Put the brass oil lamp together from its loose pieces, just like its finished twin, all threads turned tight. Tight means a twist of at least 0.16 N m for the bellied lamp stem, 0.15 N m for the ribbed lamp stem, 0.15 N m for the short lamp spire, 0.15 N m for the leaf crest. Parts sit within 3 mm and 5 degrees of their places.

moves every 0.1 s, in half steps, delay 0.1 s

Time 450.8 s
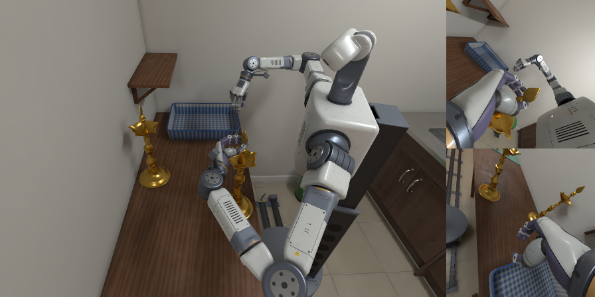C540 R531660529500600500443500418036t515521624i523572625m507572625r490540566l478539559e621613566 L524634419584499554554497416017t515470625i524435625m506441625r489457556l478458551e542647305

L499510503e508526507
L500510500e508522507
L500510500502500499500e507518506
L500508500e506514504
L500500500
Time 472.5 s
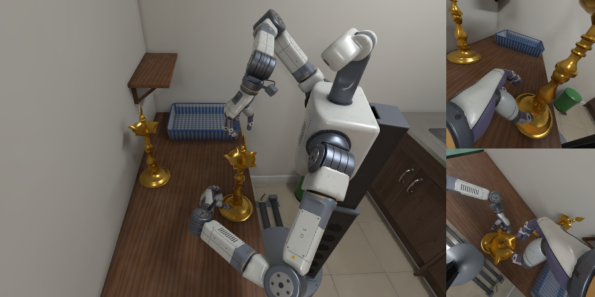C540 R523622417527596509409528470038t515520624i523573625m507574625r490540566l478539559e548559503 L513706411563563545553508415078t515500624i523407625m507407625r490460566l478461559e552666313

R499548503 L535534519
R499538503 L530532521
R500524500 L530530521
R499512498 L529528519
L525524519
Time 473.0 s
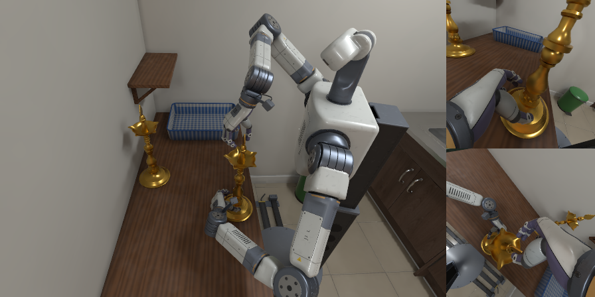C540 R522631418526596509409528471038t515520624i523573625m507574625r490540566l478539559e545561502 L522715416562564546554508416078t515500624i523407625m507407625r490460566l478461559e557670314

L521522517
R501500502 L514516511
L507508506
hold
hold
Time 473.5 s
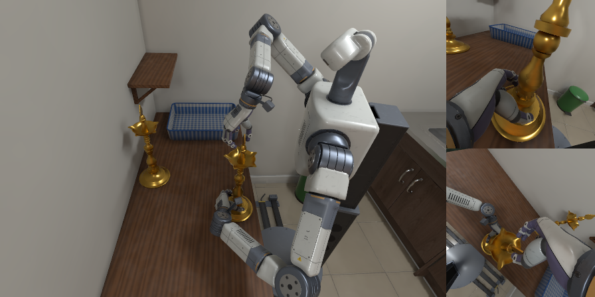C540 R522631418526596509409528470038t515520624i523573625m507574625r490540566l478539559e545561502 L525718419562564546554508416078t515500624i523407625m507407625r490460566l478461559e558672315

L500500500
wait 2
Lt500493500i500506500m500505500
L500502500
Li500506500m500505500
Lt500494500i500506500m500505500
Lt500494500i500506500m500505500
Li500506500m500505500
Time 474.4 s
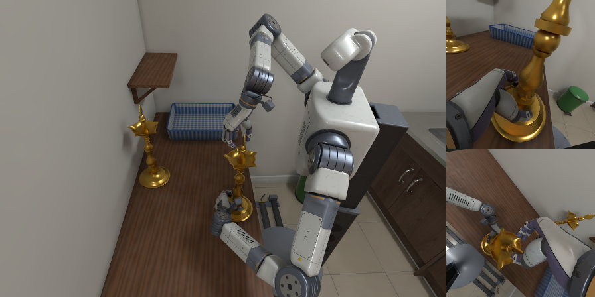C540 R522631418526596509408528471038t515520624i523573625m507574625r490540566l478539559e546561502 L525718419562564546554508416062t515491624i523415625m507414625r490460566l478461559e558672315

Lt500495500i500505500m500505500
Lt500496500i500505500m500505500
Lt500496500i501500500m500505500
Lt500496500i500499500m500505500
Lt500496500m500505500
